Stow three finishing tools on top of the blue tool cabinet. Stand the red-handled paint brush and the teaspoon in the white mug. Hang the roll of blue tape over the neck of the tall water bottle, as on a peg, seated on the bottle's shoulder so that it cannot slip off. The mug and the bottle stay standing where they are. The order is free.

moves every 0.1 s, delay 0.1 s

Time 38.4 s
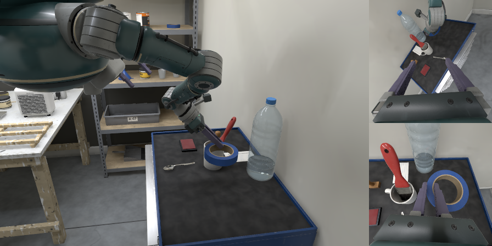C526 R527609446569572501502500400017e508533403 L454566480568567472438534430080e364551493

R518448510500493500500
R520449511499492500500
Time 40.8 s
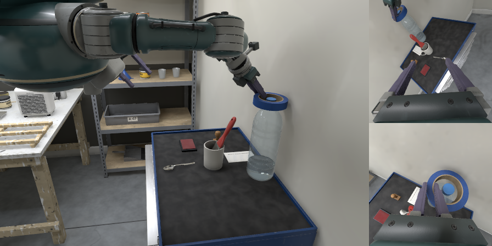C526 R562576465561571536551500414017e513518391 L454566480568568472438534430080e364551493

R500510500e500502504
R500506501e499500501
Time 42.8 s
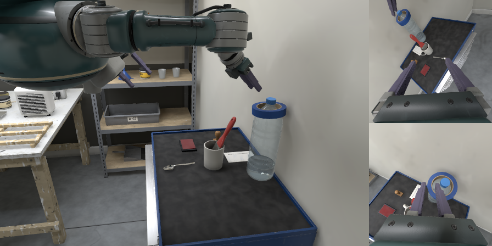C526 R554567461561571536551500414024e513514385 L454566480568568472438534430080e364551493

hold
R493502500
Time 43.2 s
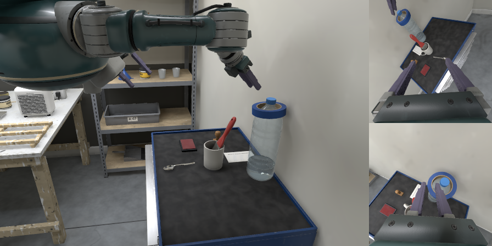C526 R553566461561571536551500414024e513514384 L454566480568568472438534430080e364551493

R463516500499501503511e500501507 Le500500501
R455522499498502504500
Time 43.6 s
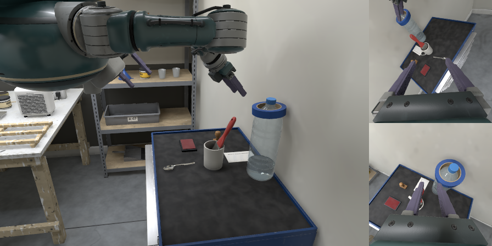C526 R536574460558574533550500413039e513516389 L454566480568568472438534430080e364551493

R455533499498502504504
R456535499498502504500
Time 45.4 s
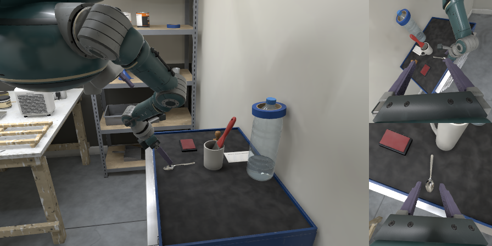C526 R477640460547586521542500409048e484556418 L454566480568568472438534430080e364551494

hold
hold
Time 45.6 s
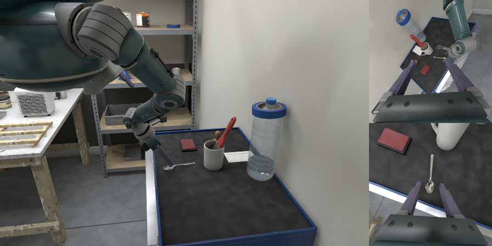C526 R478641461547586522542500409048e483556418 L454566480568568472438534430080e364551494

hold
R502505500
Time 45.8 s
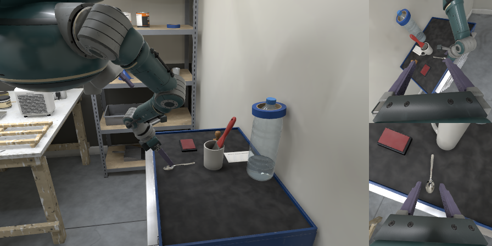C526 R478641461547586522542500409048e483556418 L454566480568568472438534430080e364551494

R503510501
R503515501500501500500
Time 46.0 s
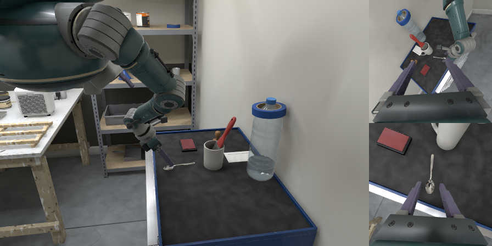C526 R479643461547586522542500409048e483557418 L454566480568568472438534430080e364551494

R503518501
R502515500
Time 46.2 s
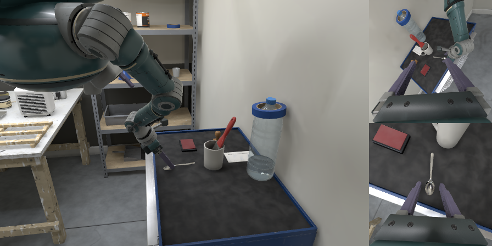C526 R480647461547586521541500409048e480559418 L454566480568568472438534430080e364551494

R501510500
R500505500
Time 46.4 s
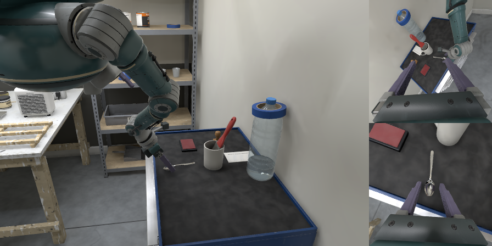C526 R480649461547586521541500409048e479559418 L454566480568568472438534430080e364551494

R499502500
hold
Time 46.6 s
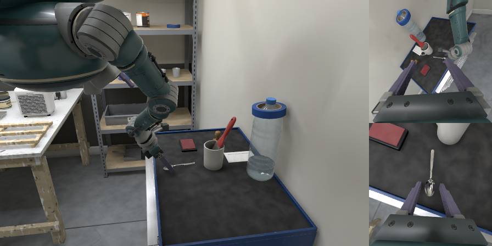C526 R480650461547586521541500409048e478560418 L454566480568568472438534430080e364551494

R500500500500500500460
R500500500500500500460
R500500500500500500460
hold
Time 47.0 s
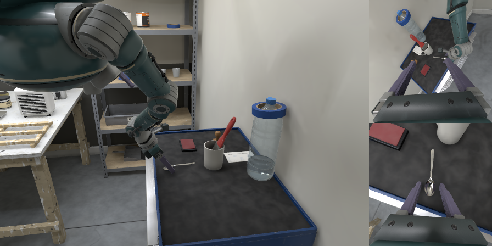C526 R480650461547586521541500409048e478560418 L454566480568568472438534430080e364551494

R500500500500500500460
R500500500500500500463
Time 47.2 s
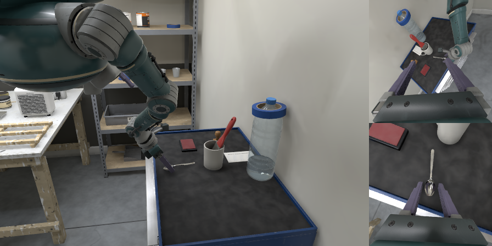C526 R480650461547586521541500409037e478560418 L454566480568568472438534430080e364551494

hold
hold
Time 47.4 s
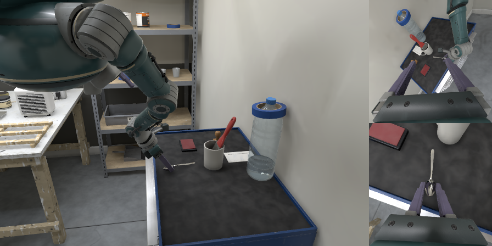C526 R480650461547586521541500409028e478560418 L454566480568568472438534430080e364551494

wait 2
R500494500
R501488500
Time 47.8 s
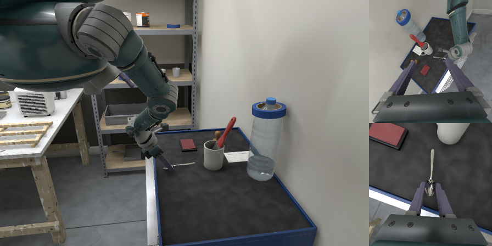C526 R480650461547586521541500409028e479560418 L454566480568568472438534430080e364551494

R503479500499498499500
R504472501497494498500e519484504
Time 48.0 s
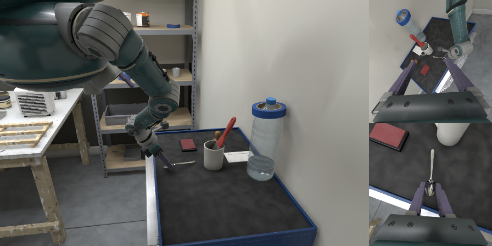C526 R480647461547586521541500409028e480559418 L454566480568568472438534430080e364551494

R507469502494488496500e520479506
R511470502491483495500e519478507
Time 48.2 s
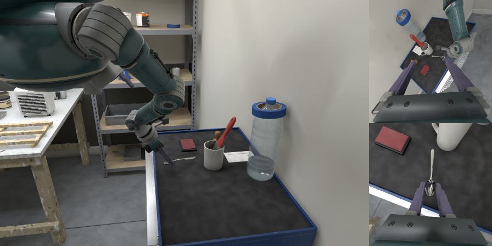C526 R480642461547586522545498411028e484556418 L454566480568567472438534430080e364551494

R514472502488479493500
R515474503486477492500
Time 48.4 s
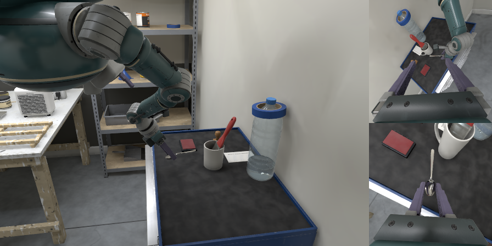C526 R483634462547585522558489419028e490549420 L454566480568567472438534430080e364551493

R516475503485476492500
R516476504485475492500
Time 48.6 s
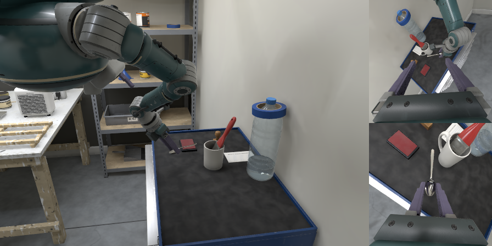C526 R486628463549585522570477432028e493544421 L454566480568567472438534430080e364551493

R516477503486475492500
R516478504485475492500
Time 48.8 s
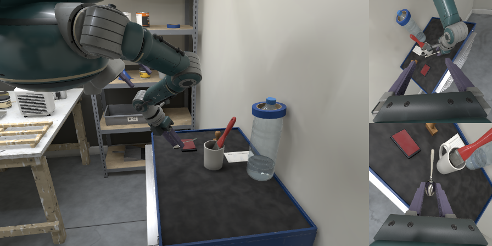C526 R490623463549584522579467449028e496539422 L454566480568567472438534430080e364551493

R516479503485475492500
R516480503485475492500e506474505
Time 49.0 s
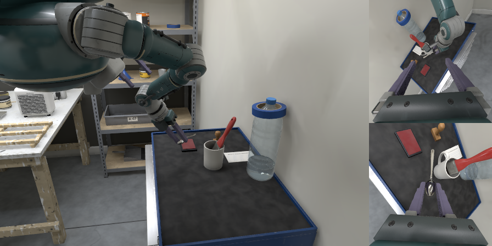C526 R492620464550584522584460463028e497536423 L454566480568567472438534430080e364551494

R516481503485476491500e504473506
R516482504485476491500e505480501
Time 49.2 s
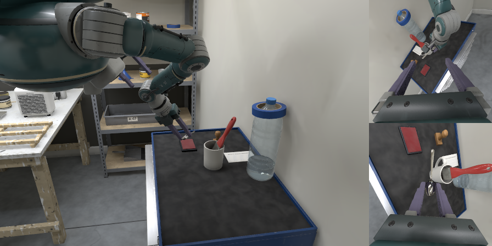C526 R496616464551583522586452483028e498531423 L454566480568567472438534430080e364551493

R515483503485476492500e507487495
R516484503484476492500e508490492
